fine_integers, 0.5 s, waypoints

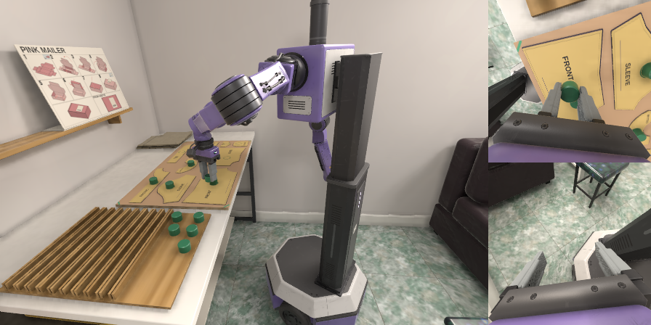R -79 -293 466, -65 14 -75, -1 98 19, 94. L 294 397 876, 0 1 -100, 100 9 0, 33. Base. Camera -329 927 1286, 58 -70 -41, -79 -62 -7
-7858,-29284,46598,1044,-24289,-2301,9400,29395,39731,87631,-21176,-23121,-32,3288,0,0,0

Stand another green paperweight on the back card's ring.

-7852,-29294,46587,1047,-24290,-2305,9400,40945,20476,87667,-21212,-23145,-16,0,-7,3,3
